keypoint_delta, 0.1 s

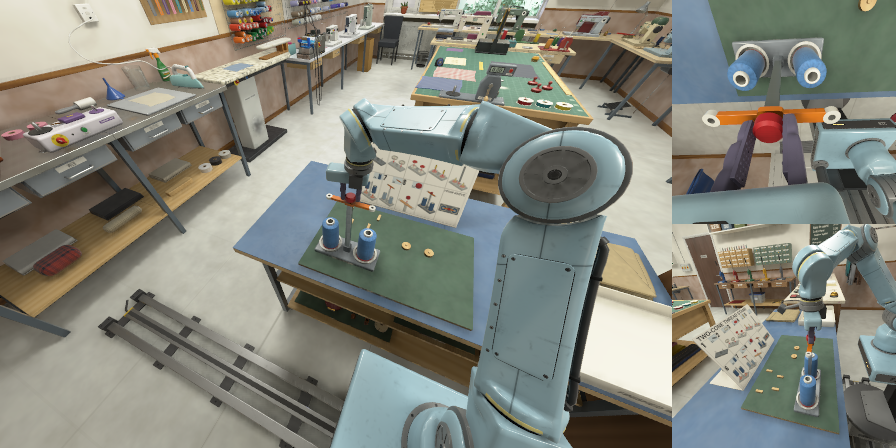R 54 401 465, 0 100 0, 98 0 -22, 29. Base. Head 23 48. Camera 676, 0 74 67, 100 0 0

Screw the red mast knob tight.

R497500494532500501468500499 B500500500
